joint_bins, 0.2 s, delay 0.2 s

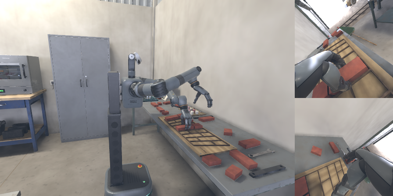R joints 46 94 -25 105 -114 99 -105, 519 -399 252, -1 0 -100, 57 -82 0, 96, tips 17 -13 122, 29 106 123, 6 107 125, -18 107 121. L joints 92 5 -90 79 86 -36 9, 441 -306 42, 0 0 -100, -7 100 0, 49, tips 16 -14 124, 26 -79 124, 6 -80 125, -13 -42 57. Torso joints 636. Base. Camera -109 -1358 530, 21 95 -22, 98 -22 1

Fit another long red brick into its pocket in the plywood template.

128 128 128 128 128 128 128 255 128 128 128 128 128 128 128 128 128 128 128 128 131 131 133 131 132 123 125 156 128 131 128 128 125 128 128 126 128 128 128 132 128 128 128 128
